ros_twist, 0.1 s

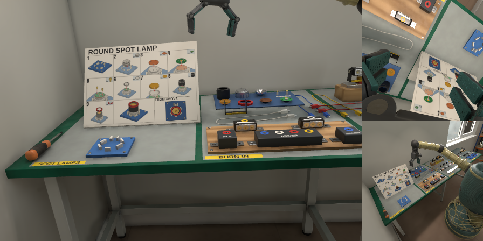R 764 -104 297, 9 11 -99, 45 88 14, 112. Base. Camera 62 479 367, 79 -51 -35, -56 -82 -7

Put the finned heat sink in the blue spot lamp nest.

twist: {linear: {x: 0.069, y: -0.272, z: -0.111}, angular: {x: -0.10, y: 0.13, z: -0.22}}
gripper: {position: 0.112}
cmd_vel: {linear: {x: 0.000, y: 0.000}, angular: {z: 0.00}}
